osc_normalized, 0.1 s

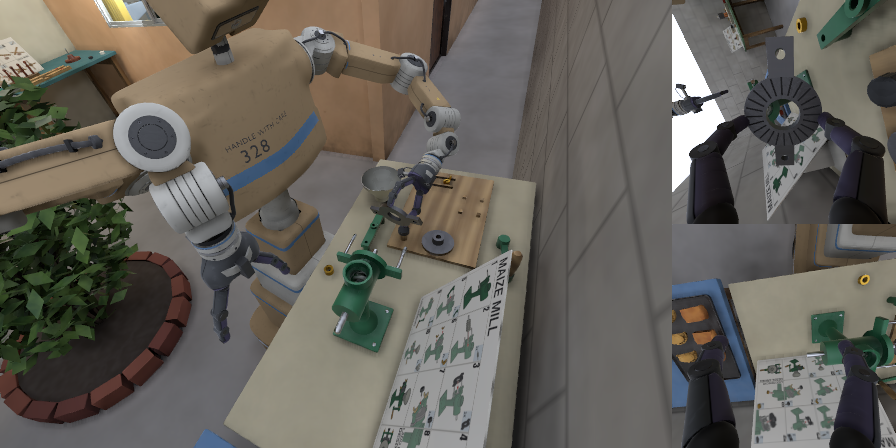R 329 -319 299, 0 0 -100, 0 100 0, 126, tips 0 -74 146, 0 74 147. L 377 105 153, -7 -95 -32, 27 29 -92, 80, tips 0 48 146, 0 -49 146. Base. Camera 656 -426 754, -48 50 -72, 81 58 -14

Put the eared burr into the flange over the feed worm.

[0.000, 0.000, 0.000, 0.000, 0.000, 0.000, -1.00, 0.000, 0.000, 0.000, 0.000, 0.000, 0.000, 0.002, -0.061, 0.011, -0.079, 0.057, 0.066, -0.04, 0.000, 0.000, 0.000, 0.000, 0.000, 0.000, 0.000, 0.000, 0.000]
